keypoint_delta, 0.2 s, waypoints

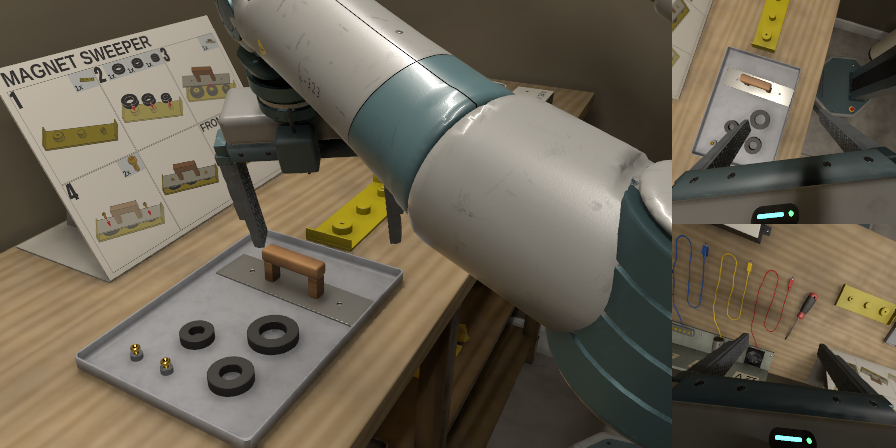R 36 218 1216, 0 100 0, -32 0 -95, 128. L -11 313 565, 13 93 34, 99 -10 -11, 128. Camera 473, 0 48 88, 100 0 0

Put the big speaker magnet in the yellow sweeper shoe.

R500500500501501500500500500 L495491516494515464498501498
